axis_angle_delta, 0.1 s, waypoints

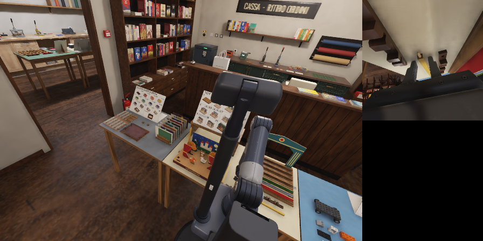R 293 -107 -9, -3 -62 -79, 100 -4 -1, 30. Base. Camera -453 137 972, 73 36 -58, 49 -87 9

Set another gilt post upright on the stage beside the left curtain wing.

position: 0.0 0.0 0.0; rotation: 0.50 -0.80 -0.33 0.1; gripper: 0.0
base: 0.0 0.0 0.0
